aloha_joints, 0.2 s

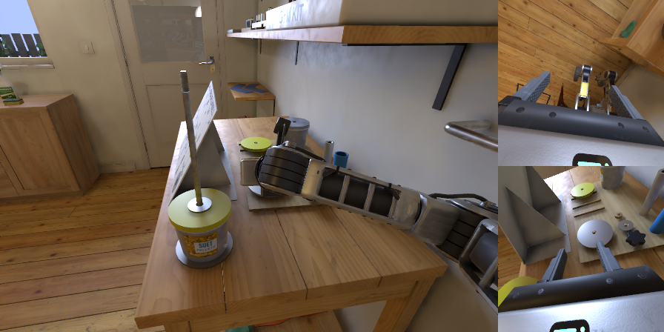R joints 56 49 -55 120 18 -91 -109, 546 -253 137, 81 -26 -52, -32 -95 -3, 56. L joints 110 57 -79 122 -65 107 -109, 326 209 220, 0 0 -100, 0 -100 0, 110. Torso joints 338. Base. Camera 123 -36 418, 80 -35 -48, -40 -92 0
[1.916, 0.991, -1.372, 2.136, -1.135, 1.866, -1.909, 1.00, 0.982, 0.848, -0.960, 2.090, 0.312, -1.582, -1.894, 0.51, 0.338, 0.000, 0.000, 0.000]

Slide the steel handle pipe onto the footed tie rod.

[1.916, 0.990, -1.372, 2.135, -1.135, 1.866, -1.910, 1.00, 0.990, 0.821, -0.970, 1.972, 0.231, -1.629, -1.836, 0.51, 0.338, 0.000, 0.000, 0.000]
